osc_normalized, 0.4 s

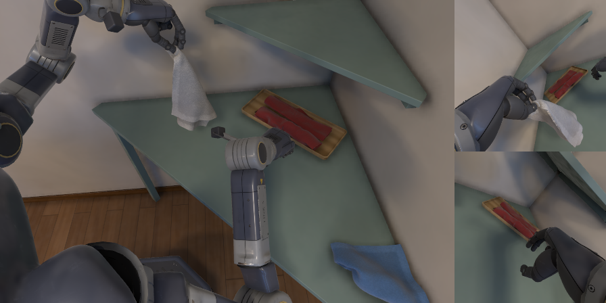R 553 -133 143, 17 2 -99, 98 9 17, 40, tips 15 19 124, 24 74 125, 6 74 125, -10 40 66, -22 39 60. L 507 144 392, 25 -7 -97, -93 25 -26, 0, tips 17 -42 124, 24 -59 124, 5 -53 126, -10 -43 56, -22 -42 51. Base. Camera 158 -360 776, 42 42 -81, 66 -75 -5

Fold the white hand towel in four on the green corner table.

[0.000, 0.000, 0.000, 0.000, 0.000, 0.000, 0.17, 0.000, 0.000, 0.000, 0.000, 0.000, 0.000, 0.000, 0.000, 0.000, 0.000, 0.000, 0.000, 0.000, 0.000, 0.000, 0.000, 0.000, 0.000, 0.000, 0.000, 0.000, 1.00, 0.000, 0.000, 0.000, 0.000, 0.000, 0.000, 0.000, 0.000, 0.000, 0.000, 0.000, 0.000, 0.000, 0.000, 0.000, 0.000, 0.000, 0.000]
